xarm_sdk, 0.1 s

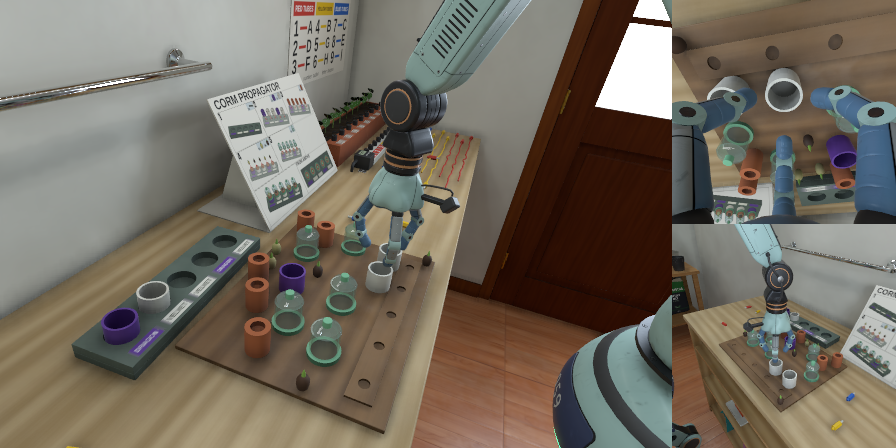R 375 -163 96, -1 0 -100, 63 78 0, 57, tips 0 -36 146, 32 18 146, -32 19 147. Base. Camera 279 454 481, 26 -83 -49, -93 -35 11
arm.set_servo_cartesian([375.3, -163.4, 96.0, -179.8, -0.2, 140.9])
arm.set_gripper_position(341)
arm.move_thumb(0.0, -36.4, 146.4)
arm.move_index(31.5, 18.0, 146.5)
arm.move_middle(-31.6, 18.6, 146.6)
base.move(0.0, 0.0, 0.0)

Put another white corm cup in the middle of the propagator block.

arm.set_servo_cartesian([375.8, -163.1, 86.4, -179.8, -0.3, 140.9])
arm.move_thumb(0.0, -36.6, 146.5)
arm.move_index(31.2, 18.5, 146.4)
arm.move_middle(-31.3, 18.5, 146.5)
